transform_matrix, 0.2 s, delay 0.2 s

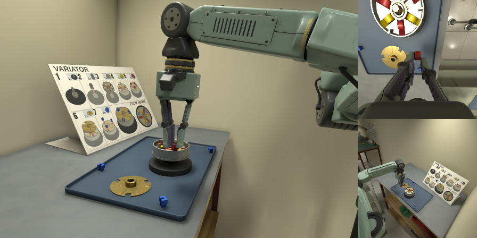R 535 359 118, -1 4 -100, -96 -28 -1, 13. Base. Camera 263 764 273, 53 -82 -22, -83 -55 5
matrix: 0.283 -0.959 -0.006 0.535 -0.958 -0.283 0.043 0.359 -0.043 -0.006 -0.999 0.118; gripper: 0.013
base: 0.000 0.000 0.000

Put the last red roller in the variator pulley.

matrix: -0.383 -0.923 0.045 0.572 -0.918 0.386 0.095 0.290 -0.105 -0.004 -0.994 0.137; gripper: 0.008
